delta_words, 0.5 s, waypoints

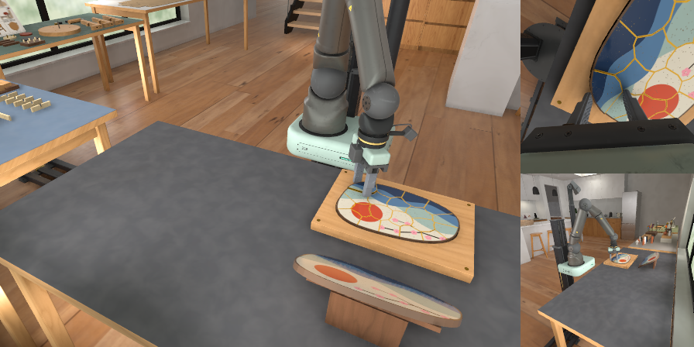R 264 518 726, 0 100 0, 16 0 -99, 50. Base. Camera 1339, 1 56 83, 100 -1 0

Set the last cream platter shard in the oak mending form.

R right 0 tipaway 0 open 15 B500501500
